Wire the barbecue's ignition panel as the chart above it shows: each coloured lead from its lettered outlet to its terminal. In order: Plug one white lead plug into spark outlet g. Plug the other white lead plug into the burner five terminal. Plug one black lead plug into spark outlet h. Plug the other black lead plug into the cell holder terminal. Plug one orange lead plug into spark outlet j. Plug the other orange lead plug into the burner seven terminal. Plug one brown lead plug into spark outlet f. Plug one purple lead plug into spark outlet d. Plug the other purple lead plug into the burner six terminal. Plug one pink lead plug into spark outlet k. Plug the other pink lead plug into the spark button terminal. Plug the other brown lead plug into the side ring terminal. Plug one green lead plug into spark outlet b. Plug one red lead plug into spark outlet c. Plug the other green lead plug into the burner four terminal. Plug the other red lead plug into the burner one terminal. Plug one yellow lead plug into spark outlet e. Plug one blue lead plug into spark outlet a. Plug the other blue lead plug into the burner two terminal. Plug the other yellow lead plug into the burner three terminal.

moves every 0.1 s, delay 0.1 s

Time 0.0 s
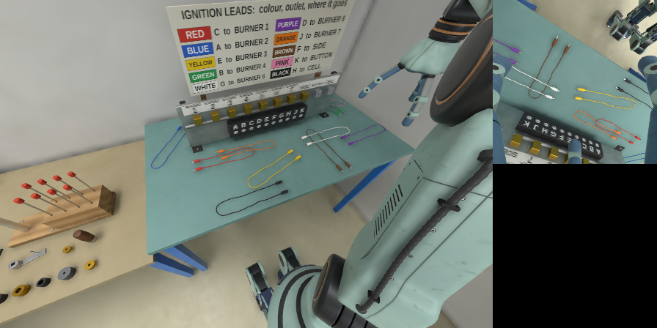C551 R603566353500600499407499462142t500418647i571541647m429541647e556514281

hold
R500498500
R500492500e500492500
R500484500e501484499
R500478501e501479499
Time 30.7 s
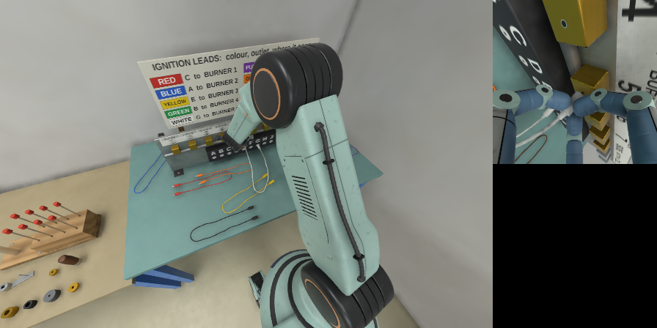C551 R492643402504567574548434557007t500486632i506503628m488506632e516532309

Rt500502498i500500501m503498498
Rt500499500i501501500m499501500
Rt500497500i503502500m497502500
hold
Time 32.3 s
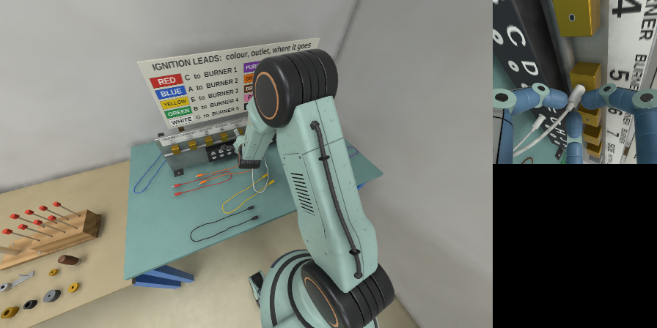C551 R493642398485540590549424542018t500482632i514508632m484508632e517536314

hold
hold
Rt500505500i496498500m504498500
R500500500
R500500499t500505500m504498500
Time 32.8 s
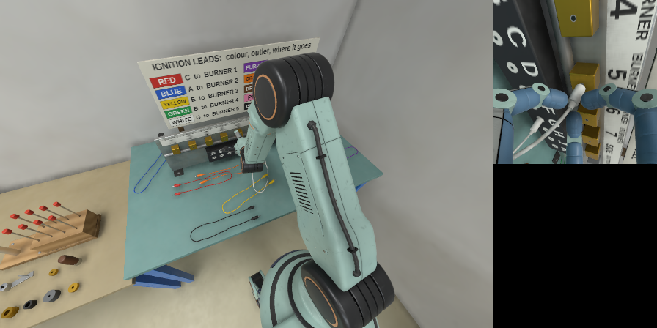C551 R493642398484538591549423541014t500485632i513507632m486507632e517536314

Rt500504500i496498500m504498500
R499500501t500504500m504498500
R499500502t500504500i496498500m504498500
R499500503t500499500i496498500m500501500
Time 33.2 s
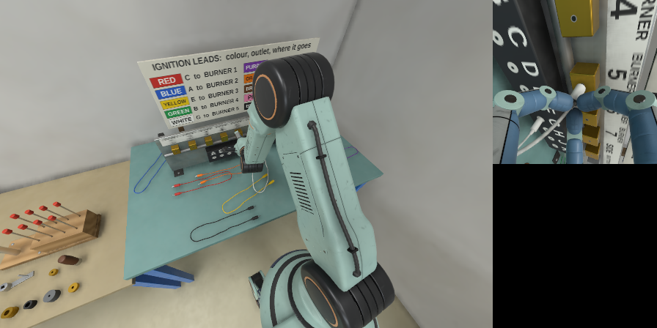C551 R493642398484538591549423541005t500490633i509505632m490505633e517536314

R499499504i496498501
R498499505t500501499i500499500m501499499
R498500506t500505498i497498497m506497497
R498500507
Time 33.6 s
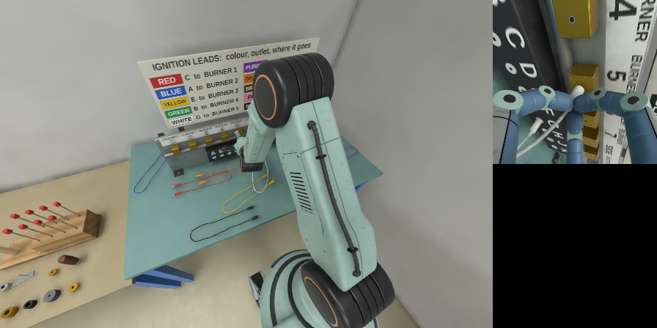C551 R493642399484539591549423541004t500488632i506504633m489506632e517536315

R497499508
R496499509m506496497
R496499510
R497500510
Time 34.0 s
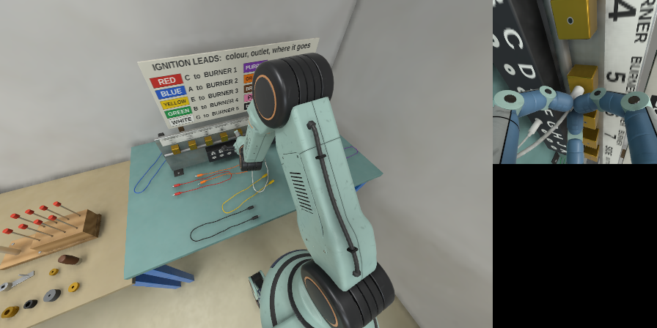C551 R492642401484539591549423541004t500489632i506504631m489507632e517536315

hold
R497500509501500501500
hold
hold
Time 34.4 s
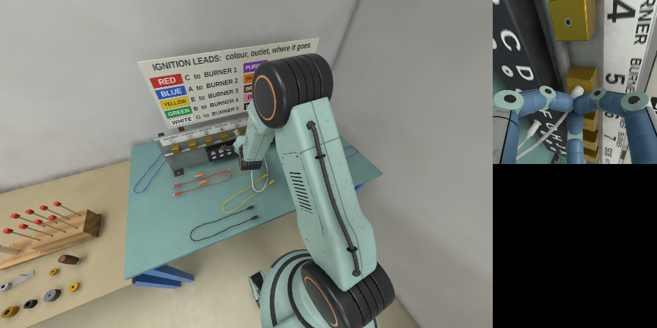C551 R492642401484539591549424541004t500489632i506503631m489506632e516537315

R499500505t500504499m505497498
R500500501t500501499i499500499m502499499
R501500500t500499500i501501500m499501500
R501500499m499500500
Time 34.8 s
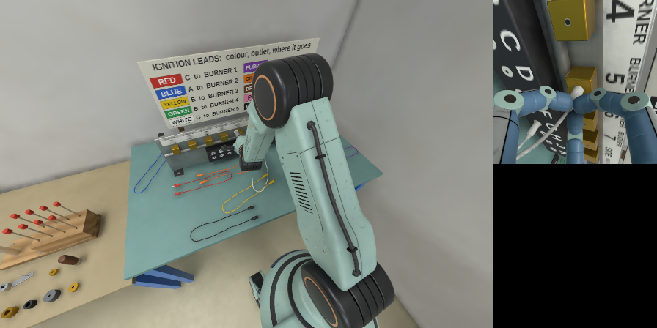C551 R492642400484538591550423541003t500489632i505503631m489506632e517536314

R501498497t500497500i503501501m497501500
R501495494t500499500m499500500
R502490488t500492500i511506501m493504500
R503487480499501500500
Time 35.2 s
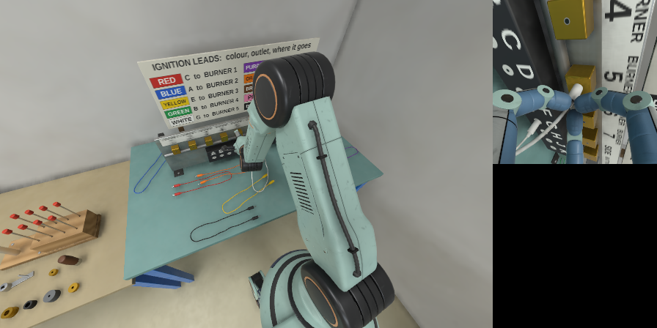C551 R493640398484538591550423541008t500487632i508505632m488507632e517534312

R506488466496504502500m495503500
R507492455494507504500
R505498454492512506500t500499500
R502505459491516508500
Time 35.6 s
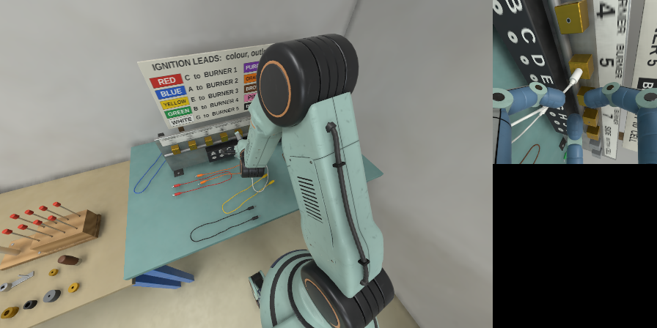C551 R495636382489543590556428542024t500480632i517510632m482510632e517526301

R499509463491518509500
R498511465492519509500
R498512466492520509500
R498513467492520510500
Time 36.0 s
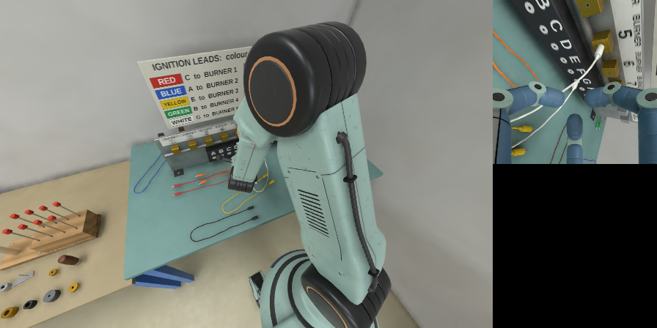C551 R496640366506553585574441532025t500479632i518510632m482510632e512524294

R497514468492521510500
R497515468492522510500
R497515469493523510500
R497516470493523510500
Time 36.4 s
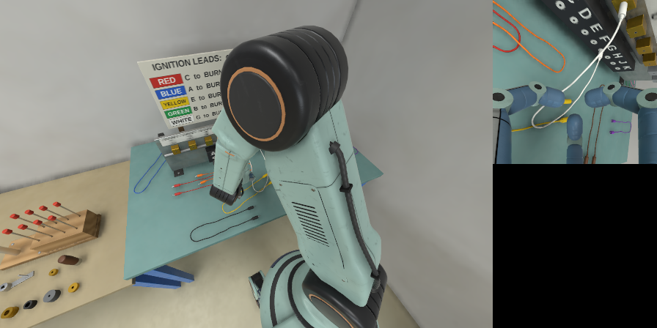C551 R495646352522564574589456512025t500479632i518510632m482510632e506524289

R496516471493524510500
R496516472493525510500
R497517474493526509500
R497517475493526509500
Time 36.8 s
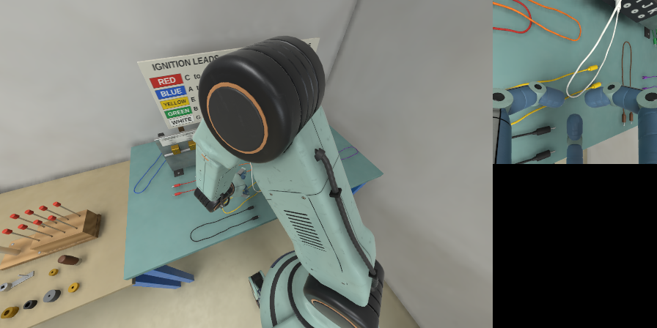C551 R495653339536574557593469482025t500479632i518510632m482510632e501526288

R497518476494526509500
R498518478494526508500
R498521479494526507500
R498523480494524505500
